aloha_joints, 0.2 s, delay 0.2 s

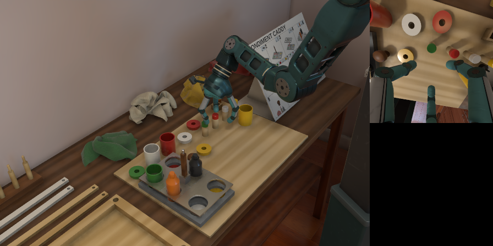R joints -8 19 78 41 -97 93, 470 132 108, 0 1 -100, 19 -98 -1, 71, tips 0 -44 153, 38 22 153, -38 22 152. Torso joints 815. Base. Camera -532 614 887, 76 -28 -59, -37 -93 -5
[-0.148, 0.334, 1.369, 0.714, -1.699, 1.629, 0.48, 0.000, -0.044, 0.153, 0.038, 0.022, 0.153, -0.038, 0.022, 0.152, 0.815, 0.000, 0.000, 0.000]

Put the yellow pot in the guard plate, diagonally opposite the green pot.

[0.084, 0.427, 1.205, 0.689, -1.786, 1.407, 0.49, 0.000, -0.045, 0.152, 0.039, 0.023, 0.152, -0.038, 0.022, 0.152, 0.815, 0.000, 0.000, 0.000]
